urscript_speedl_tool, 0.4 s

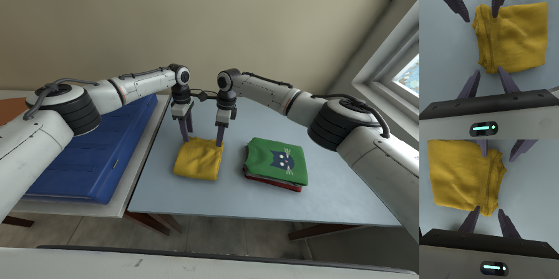R 45 473 401, -7 99 -10, 18 11 98, 54. L -98 473 429, 3 99 -13, -18 -13 -98, 54. Base. Head 3 50. Camera 1315, 0 76 64, 100 0 0

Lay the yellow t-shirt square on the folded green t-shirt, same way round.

speedl(in_tool([-0.004, 0.008, 0.042, -0.02, -0.02, 0.00]), a=5) # right
rq_move(147) # right
speedl(in_tool([-0.004, -0.009, 0.042, 0.02, -0.02, 0.01]), a=5) # left
rq_move(147) # left
set_base([0.000, 0.000, 0.000])
set_head([0.00, 0.00])
